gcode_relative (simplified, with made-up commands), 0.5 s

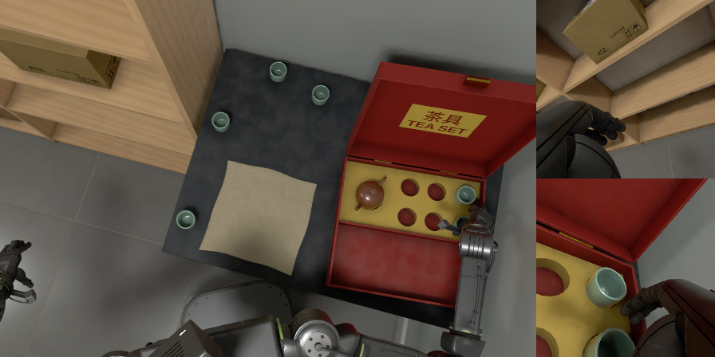R 242 -697 72, 0 -1 -100, 58 -82 1, 66, tips 13 0 105, 20 79 106, 6 79 105, -9 34 55, -18 33 48. L 368 427 159, 0 0 -100, -100 0 0, 81, tips 13 10 103, 18 -89 104, 3 -90 105, -11 -90 102, -24 -88 86. Base. Camera 193 -135 1293, 22 -5 -97, -21 -98 0

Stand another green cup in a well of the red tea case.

T1 G91 G1 X53.8 Y100.9 Z24.4 A-4.2 B2.7 C18.0 S66.6
T1 M100 (ring) 0.0 0.2 1.3
T1 M100 (little) -0.5 -0.1 1.0
T2 G91 G1 X0.0 Y0.3 Z-0.2
